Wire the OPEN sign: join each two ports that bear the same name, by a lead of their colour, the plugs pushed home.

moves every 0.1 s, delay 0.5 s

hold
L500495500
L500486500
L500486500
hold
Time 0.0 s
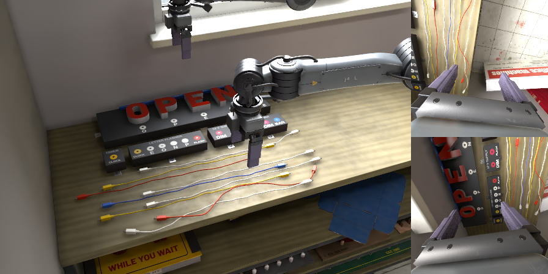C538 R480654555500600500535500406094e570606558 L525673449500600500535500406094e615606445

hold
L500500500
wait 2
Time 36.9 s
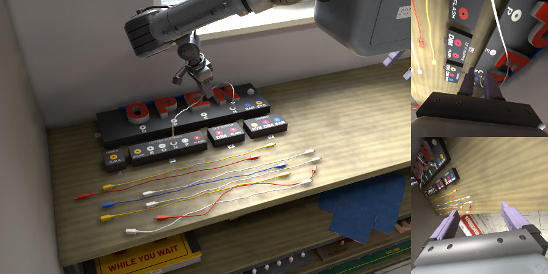C538 R658670549447585495584553512094e733601493 L499696555524595520447496585025e467603475

L459502459490505515500
L459503459491503516500
L460504459492502517500
L461508459493501517500e498495490
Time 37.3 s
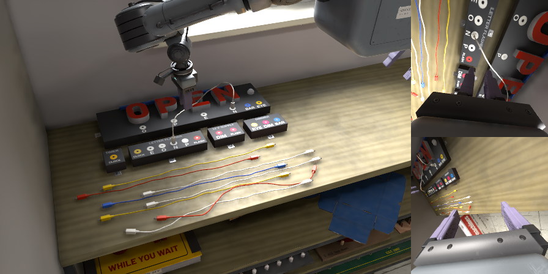C538 R658670550447585495584553512094e733601493 L481697536503600505456497590025e464597469

L460513460493500517500
L462518463493500518500
L465523464493500517500
L468529466494500517500
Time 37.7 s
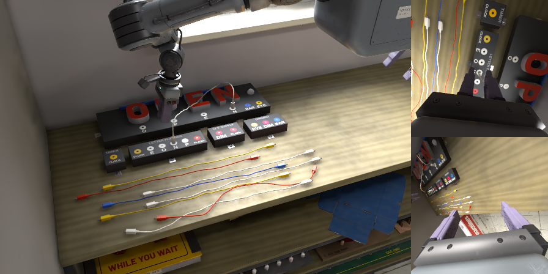C538 R658670550447585495584553512094e733601493 L463698518478597492462500593025e462593463

L468532468494500517500
L471532470494500516500
L473530472494500515500
L478524478496500511500
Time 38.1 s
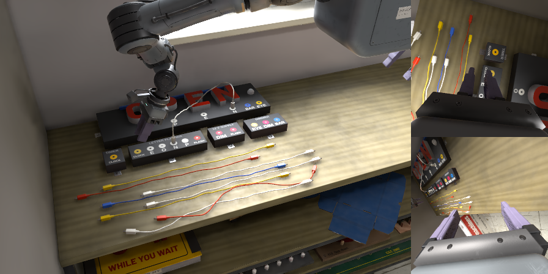C538 R658670550447585495584553512094e733601493 L446704501454587482463500593025e462593460

L484517485498500506500
L491509492
hold
hold
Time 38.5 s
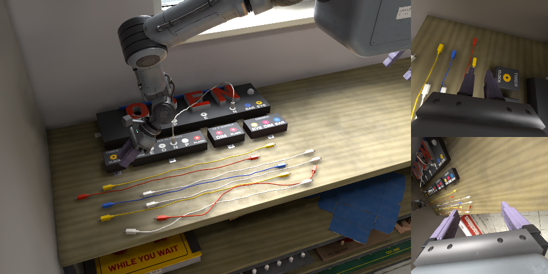C538 R658670550447585495584553512094e733601493 L432718487435571474463500593025e465602462

hold
L495506498500501501493
L489512496
L489515495
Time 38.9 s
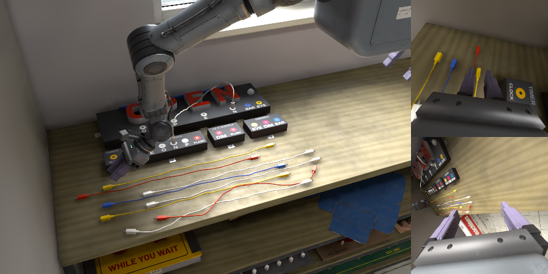C538 R658670550447585495584553512094e733601493 L426724481429564471463500593025e469609464

L491516497
L495514498
L499511499
L500506500
hold
